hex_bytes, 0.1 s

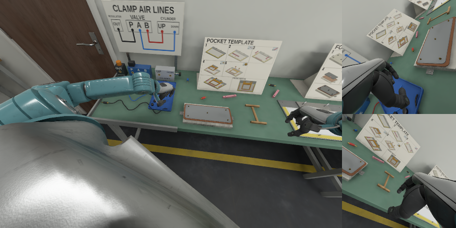R 463 388 220, 4 100 4, 36 -5 93, 29, tips 15 16 125, 16 77 126, 6 44 74. L -19 458 431, 5 99 11, -64 12 -76, 18, tips 17 -24 107, 17 -69 108, 6 -43 74. Base. Head 38 54. Camera 537, 0 81 59, 100 0 0

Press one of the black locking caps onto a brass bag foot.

72D7967F77F9788850B1C80080080080080080080080080079382F82980A7A28B5D237FD7F47F8800800800800800800800800800800800
